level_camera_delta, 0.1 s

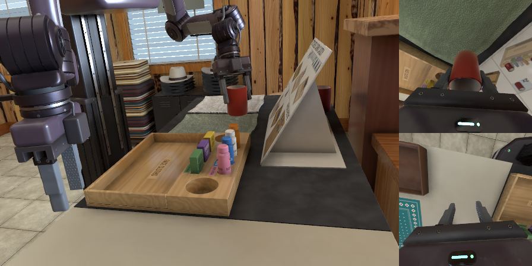R -213 213 409, 0 100 0, 0 0 100, 50. L 96 226 955, 10 94 -33, 96 0 29, 64. Base. Camera 341, -3 33 95, 100 9 0

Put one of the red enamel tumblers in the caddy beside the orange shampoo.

R500500500 L485500460500510500495 B500500500
